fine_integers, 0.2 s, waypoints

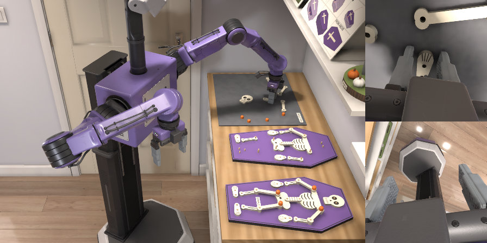R 343 -267 286, 0 0 -100, -38 -93 0, 94. L 429 621 20, 0 0 -100, 6 -100 0, 38. Base. Camera 866 -1117 1146, -39 71 -59, 88 48 -1
34319,-26734,28600,30822,-6062,30,9400,42858,62130,2031,-31387,-961,5,3771,0,0,0

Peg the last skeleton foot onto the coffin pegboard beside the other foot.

34326,-26746,28592,30822,-6062,27,9400,42856,62121,1966,-31382,-961,-14,0,-2,-2,-2
